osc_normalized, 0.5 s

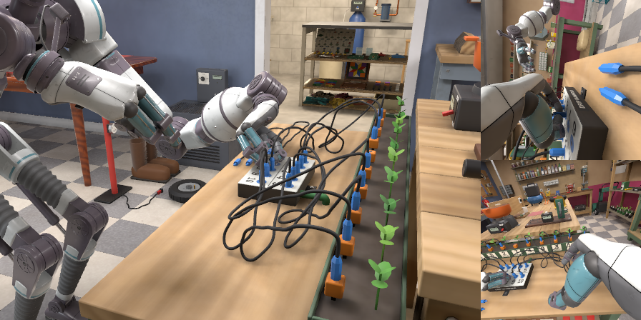R 702 -296 196, 17 62 -76, 97 -25 1, 50, tips 21 9 154, 21 106 155, 9 55 93. L 823 -6 49, 65 -47 -60, 40 88 -25, 0, tips 20 -44 133, 27 -69 137, 9 -56 78. Base. Camera 1085 -856 409, -35 86 -37, 93 37 0

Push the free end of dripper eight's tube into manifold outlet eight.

[0.000, 0.000, 0.000, 0.000, 0.000, 0.000, 0.16, 0.000, 0.000, 0.000, 0.000, 0.000, 0.000, 0.000, 0.000, 0.000, -0.064, 0.046, 0.079, 0.000, 0.000, 0.000, 0.91, -0.005, 0.061, 0.009, -0.014, -0.073, 0.009, 0.000, 0.003, 0.013, 0.000, 0.000, 0.000]
